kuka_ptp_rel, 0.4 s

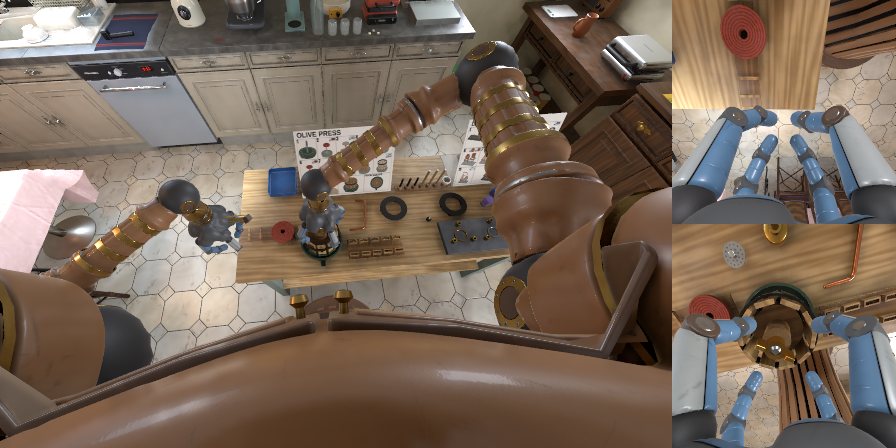R joints 18 87 -124 121 68 -63 -99, 437 9 967, 0 0 -100, -88 -48 0, 109, tips 0 -65 179, 64 0 179, 0 64 179, -64 0 179. L joints 89 61 -114 135 54 -95 96, 418 326 996, 0 0 -100, -70 -71 0, 34, tips 0 27 179, 27 0 179, 0 -27 179, -27 0 179. Torso joints 519. Base. Camera 96 -4 1741, 42 -5 -91, -11 -99 0

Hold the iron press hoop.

R: PTP_REL {A1 -0.95, A2 -1.36, A3 -0.40, A4 -3.14, A5 -0.01, A6 0.70, A7 -1.62}
R: GRIP(158.3)
R: SET_thumb({thumb_x 0.0, thumb_y -19.4, thumb_z 0.2})
R: SET_index({index_x 17.8, index_y 0.0, index_z 0.3})
R: SET_middle({middle_x 0.0, middle_y 19.6, middle_z 0.3})
R: SET_ring({ring_x -19.6, ring_y 0.0, ring_z 0.3})
L: GRIP(34.2)
